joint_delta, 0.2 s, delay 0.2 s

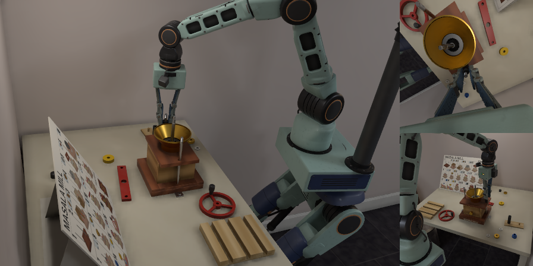R joints -24 26 -41 100 19 61 -112, 507 -67 170, 0 0 -100, 100 -3 0, 17. Torso joints 303. Camera 648 1057 783, -19 -85 -50, -98 16 11

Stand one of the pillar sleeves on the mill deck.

R500500500500500500500512
